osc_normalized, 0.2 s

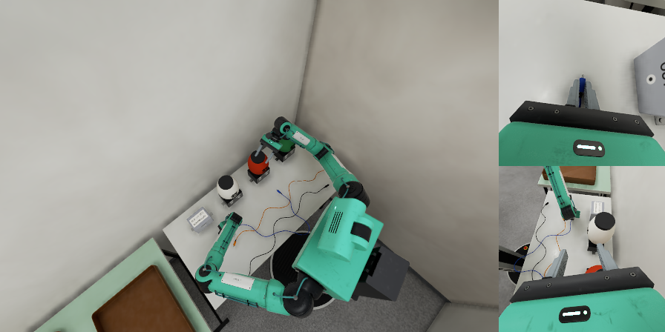R 559 -215 1176, 13 73 -67, 98 -1 18, 58. L 576 244 781, 20 64 -74, 96 -29 1, 11. Base. Camera 210 264 2202, 32 -34 -88, -81 -59 -7

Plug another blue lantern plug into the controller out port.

[0.000, 0.000, 0.000, 0.000, 0.000, 0.000, -0.06, 0.012, 0.007, 0.168, 0.002, 0.002, -0.129, 1.00, 0.000, 0.000, 0.000]
